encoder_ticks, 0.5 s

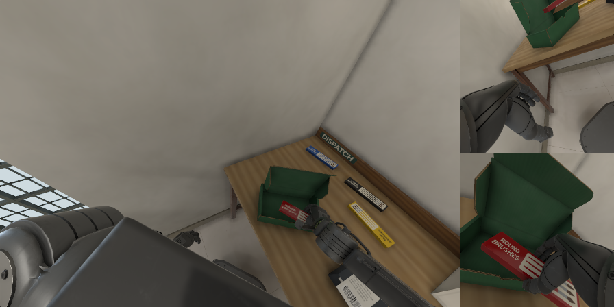R joints 20 51 -61 126 3 -70 83, 413 -151 131, 9 16 -98, 99 -14 6, 40, tips 12 10 104, 18 63 106, 3 63 105, -11 63 102, -23 62 92. L joints -56 45 -17 123 -22 -23 60, 161 211 22, -3 -17 -98, -98 18 0, 50, tips 13 -8 105, 18 -71 105, 3 -70 105, -11 -71 102, -23 -73 92. Torso joints 864. Base. Head 24 49. Camera 122 31 730, 60 26 -76, 40 -92 0
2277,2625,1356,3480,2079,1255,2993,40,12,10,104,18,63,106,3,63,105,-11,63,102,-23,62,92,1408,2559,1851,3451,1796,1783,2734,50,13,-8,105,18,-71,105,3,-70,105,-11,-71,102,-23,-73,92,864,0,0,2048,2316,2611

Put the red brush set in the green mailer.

2390,2563,1295,3343,2216,1439,2775,25,11,23,102,18,57,105,3,59,104,-11,62,102,-23,61,92,1407,2559,1852,3451,1795,1783,2734,50,12,-7,105,18,-71,105,3,-71,105,-11,-71,102,-23,-72,92,864,0,0,2048,2316,2611
